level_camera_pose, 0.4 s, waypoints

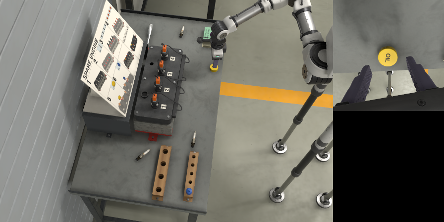R 236 1608 1182, -1 100 0, -1 0 100, 60. Base. Camera 1681, 0 87 48, 100 0 0
R559902545499600500499500600060 B500500500

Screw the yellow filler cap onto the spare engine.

R560912545500600501499499600060
